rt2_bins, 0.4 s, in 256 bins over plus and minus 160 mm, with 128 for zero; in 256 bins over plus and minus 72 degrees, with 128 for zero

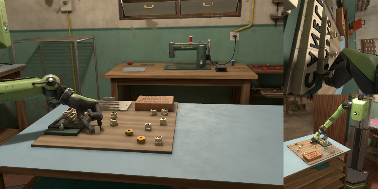R 469 -437 29, 25 -67 -70, 93 36 0, 8, tips 15 29 125, 16 61 126, 6 44 70, -10 40 61. Base. Camera 431 -1369 407, 21 94 -27, 97 -23 -3

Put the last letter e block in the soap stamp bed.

0 130 127 142 142 133 99 255 128 128 128 128 128 128 128 128 128 128 128 128 128 128 128
